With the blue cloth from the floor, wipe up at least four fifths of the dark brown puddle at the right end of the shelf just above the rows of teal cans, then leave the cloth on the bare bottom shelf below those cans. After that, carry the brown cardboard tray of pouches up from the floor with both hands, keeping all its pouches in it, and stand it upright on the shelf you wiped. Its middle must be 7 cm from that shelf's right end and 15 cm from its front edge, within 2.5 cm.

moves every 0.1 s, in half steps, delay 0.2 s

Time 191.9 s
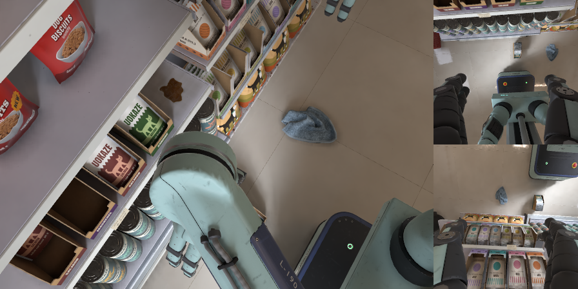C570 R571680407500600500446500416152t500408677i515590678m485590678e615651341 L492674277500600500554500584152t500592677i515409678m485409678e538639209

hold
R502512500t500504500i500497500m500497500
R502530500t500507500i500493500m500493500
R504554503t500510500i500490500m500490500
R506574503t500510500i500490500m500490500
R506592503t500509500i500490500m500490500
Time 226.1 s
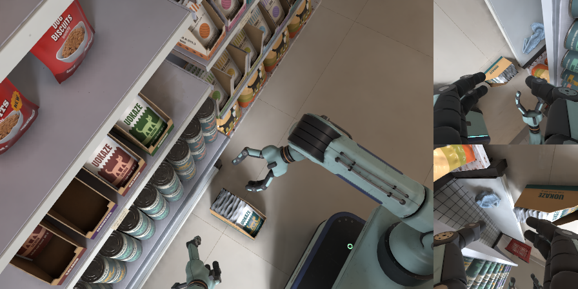C570 R513855346424562481556548432080t500448677i515551678m485551678e550729333 L478837274502581558455449573080t500552677i515450678m485450678e487707182

R519500494519476494500 L520578533511484495500e453642458
R519514492519476494500 L524580535511482495500e463642473
R522532489519476494500 L527582540510484497500e472642486
R520552486519476494500 L527582542510484497500e481640491
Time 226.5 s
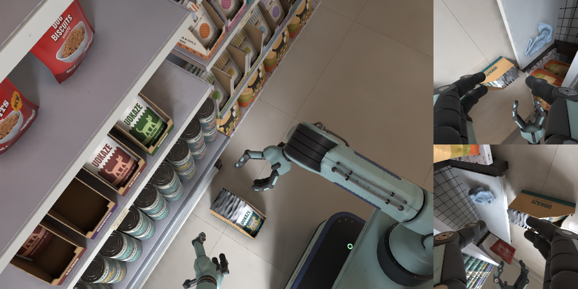C570 R516856345429567478567553448080t500448677i515551678m485551678e547730327 L482852280499578563446446565080t500552677i515450678m485450678e477735174

R516566486517480496500 L529580540511484495500
R512562487510486497500 L526568534508488497500
R507544493506492497500 L519552527506490499500
R503524496504496499500 L512530516
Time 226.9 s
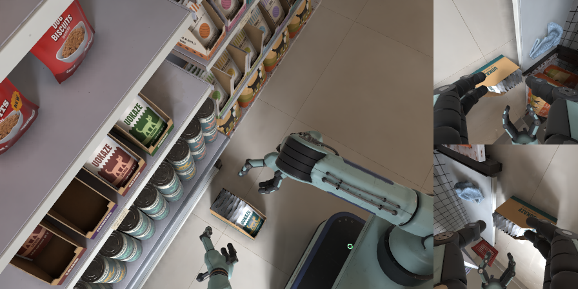C570 R520869342435572475575556465080t500448677i515551678m485551678e543741324 L488868288494574567438444555080t500552677i515450678m485450678e474763173

hold
L502502502500500500500
L500500500
L500500500
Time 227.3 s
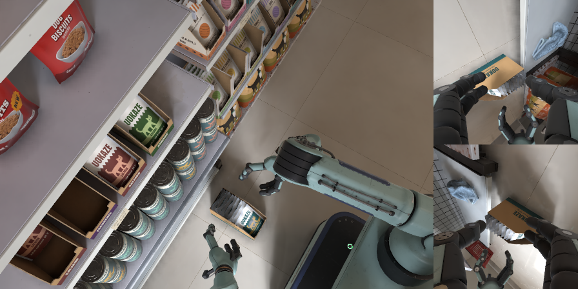C570 R520872342436572475576556467080t500448677i515551678m485551678e542743323 L489872291493573568437443553080t500552677i515450678m485450678e475770173

Le503510492
Le509528481
Le512536473
Le514540472
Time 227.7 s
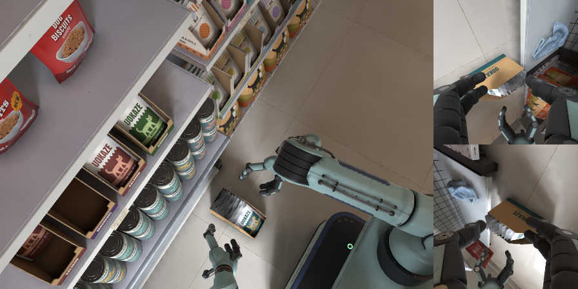C570 R520872342436572475576556467080t500448677i515551678m485551678e542743323 L489872291493573568437444553080t500552677i515450678m485450678e476773171

Le516544470
Le518548470
Le520548472
Le522548473
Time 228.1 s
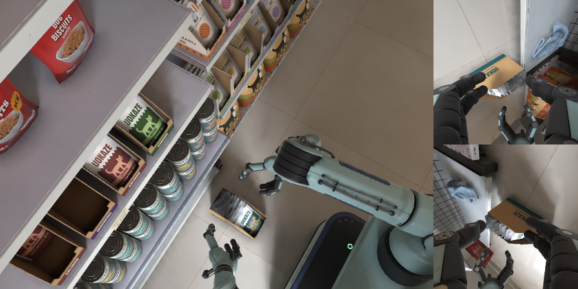C570 R520872342436572475576556467080t500448677i515551678m485551678e542743323 L489872291493573568437444553080t500552677i515450678m485450678e479782165

Le526554473
Le523546479
hold
hold
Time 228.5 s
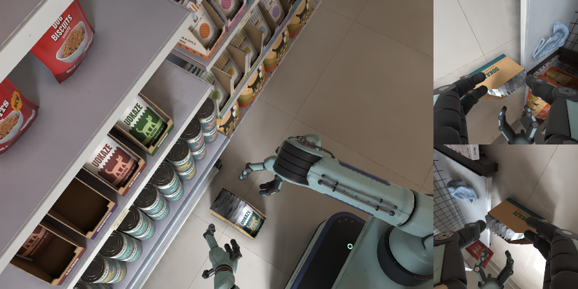C570 R520872342436572475576556467080t500448677i515551678m485551678e542743323 L489872291493573568437444553080t500552677i515450678m485450678e484792160

hold
hold
R498514498 L501514504
R497530496 L503530508
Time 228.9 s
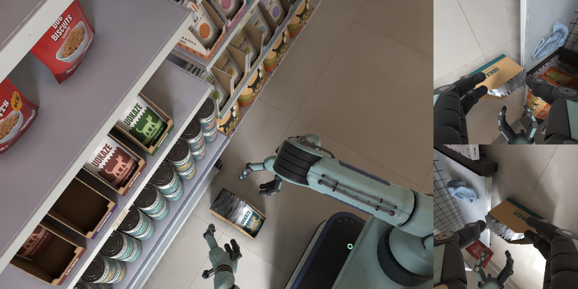C570 R520872342436572475576556467080t500448677i515551678m485551678e542743323 L489872291493573568437444553080t500552677i515450678m485450678e484792160

R495548493 L504548513
R491560491 L506558515
R491570489e493564493 L508570519500502500500
R490570487500502500500 L507570521
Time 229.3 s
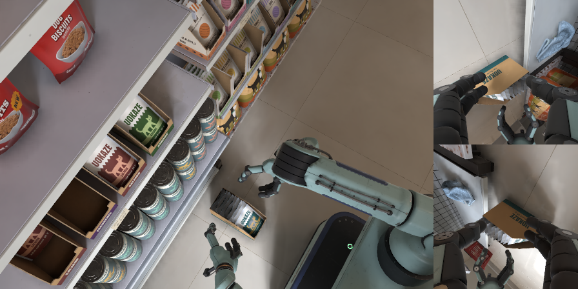C570 R519881340436572475576556467080t500448677i515551678m485551678e541752324 L490881293493573568437444553080t500552677i515450678m485450678e486799163

R488562482 L509562521
R485548478 L513548524e521548525
R485530476 L515530526e517538522
R485518476 L515518524
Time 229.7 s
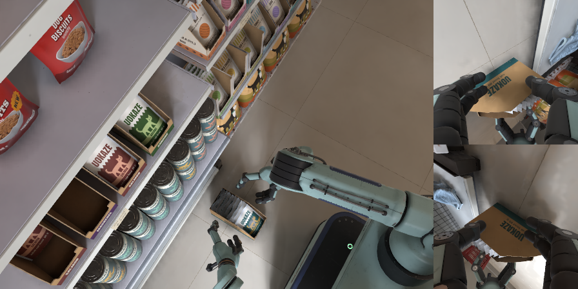C570 R516894337435572476576556467080t500448677i515551678m485551678e541764322 L492894298494573569437444554080t500552677i515450678m485450678e490809169

R488506482 L512506520
R492502485 L508502515
hold
hold
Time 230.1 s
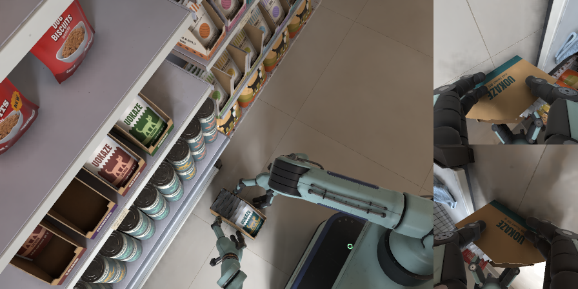C570 R514897333435573476576556466080t500448677i515551678m485551678e540765319 L494897302493573568437444553079t500551677i515450678m485449678e491813172

R497500494
Lt500501500
L507500507
R493500489 L509500511
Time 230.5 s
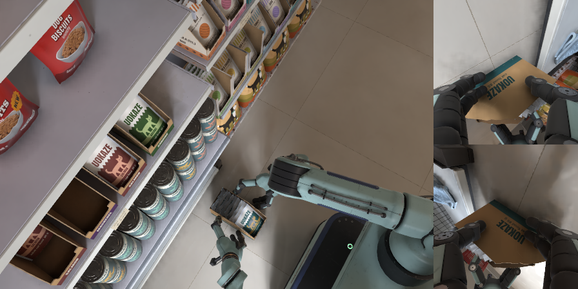C570 R514897333435572477575556466080t500448677i515551678m485551678e540765319 L494897302493573568437443553079t500551676i515450678m485449678e492813172

R490500485 L512500516
R490500483m500499500 L514500518m500501501
R488500480 L516500518t500502500
L516500518t500502501
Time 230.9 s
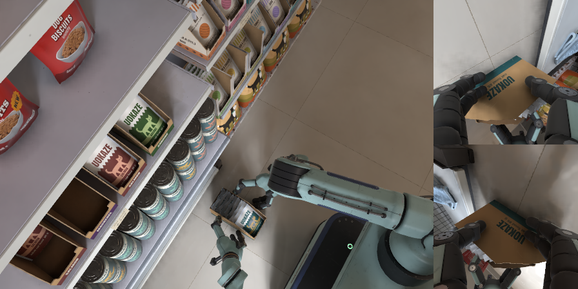C570 R514897333435573477575556466080t500448677i515551678m485551678e539765318 L494897302492573568437443553079t500551676i515450678m485449677e492813173

R488498480 L516498520
R488492480 L516492520t500503501
R489484478m500498501 L517486520m500502501
R489478478 L517478520m500503501
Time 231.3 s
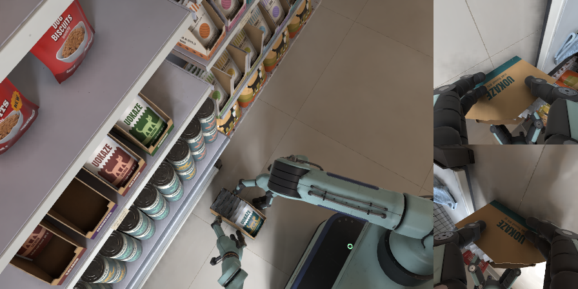C570 R514896333435573478575556465080t500449676i515551678m485552678e539764318 L494897302492573568437444554079t500550676i515450678m485448678e491813173

R486474480 L518470518t500506501m500505501
R484466480t500496500m500495500 L518460518t500507501
R484458480 L518452518m500506500
R485446478t500495501m500494500 L517440520t500508500m500506500
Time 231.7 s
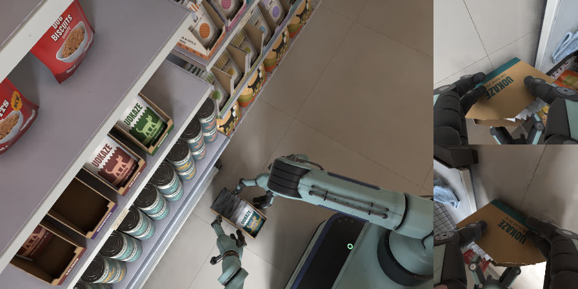C570 R514892333436574478576556466079t500451676i515551678m485553678e539759317 L494893302492574567437444554078t500549677i515450678m485447679e490811173

R486438480t500495501m500494500 L517430520m500506500
R486428480m500494500 L519420521t500508500
R488424482m500494500 L521418521t500508500m500506500
R490422485t500496500 L521416523
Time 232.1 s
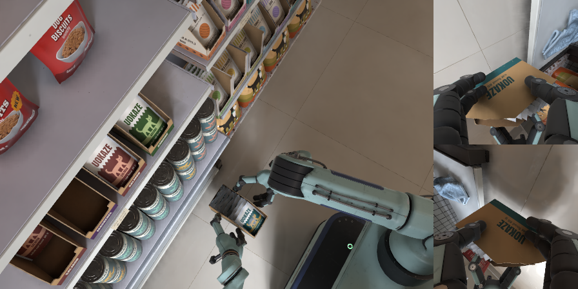C570 R514877333436574479575556466080t500448677i515551678m485551678e539748316 L494878303491574567437444554079t500551677i515450678m485449679e486803172

R490422487 L523416525
R491422489 L523416527t500507500m500505499
R493424489 L523418527
R493424491 L524416529
